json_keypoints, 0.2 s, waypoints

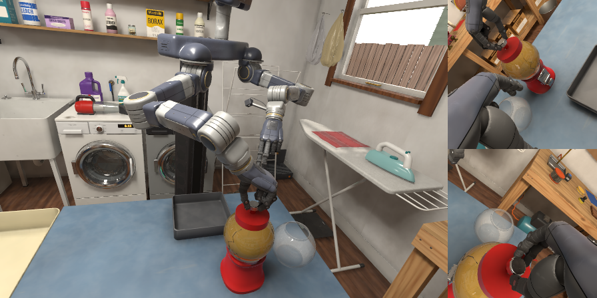R 531 -446 1091, 1 -1 -100, 69 73 0, 20, tips 15 29 124, 24 66 125, 6 61 124, -10 42 56, -22 42 51. L 431 -207 1105, 0 0 -100, -38 93 0, 96, tips 15 12 123, 23 -106 124, 6 -106 125, -10 -40 67, -21 -39 59. Base. Camera 712 -892 1468, -50 75 -43, 81 58 9
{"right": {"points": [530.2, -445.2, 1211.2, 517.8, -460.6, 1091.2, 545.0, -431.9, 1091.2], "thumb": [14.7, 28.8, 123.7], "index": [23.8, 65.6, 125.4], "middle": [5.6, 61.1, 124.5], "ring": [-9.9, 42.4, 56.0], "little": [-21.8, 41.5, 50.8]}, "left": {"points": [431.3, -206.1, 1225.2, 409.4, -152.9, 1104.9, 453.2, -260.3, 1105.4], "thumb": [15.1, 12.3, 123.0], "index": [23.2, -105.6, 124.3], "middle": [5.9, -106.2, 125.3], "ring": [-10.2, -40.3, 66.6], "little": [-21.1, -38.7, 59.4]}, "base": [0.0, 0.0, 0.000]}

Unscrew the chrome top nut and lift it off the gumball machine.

{"right": {"points": [527.9, -441.3, 1210.3, 523.8, -452.7, 1090.3, 532.3, -429.7, 1090.3], "thumb": [18.1, 47.9, 117.6], "index": [22.0, 52.4, 121.4], "middle": [5.4, 52.8, 121.2], "ring": [-10.0, 42.2, 56.1], "little": [-21.2, 41.1, 51.1]}, "left": {"points": [430.8, -205.6, 1225.4, 409.0, -152.4, 1105.2, 452.9, -259.8, 1105.7], "thumb": [15.0, 12.0, 123.1], "index": [22.6, -105.7, 124.2], "middle": [5.5, -106.2, 125.3], "ring": [-10.2, -40.4, 66.1], "little": [-20.7, -38.7, 59.4]}, "base": [-0.1, -0.2, -0.001]}
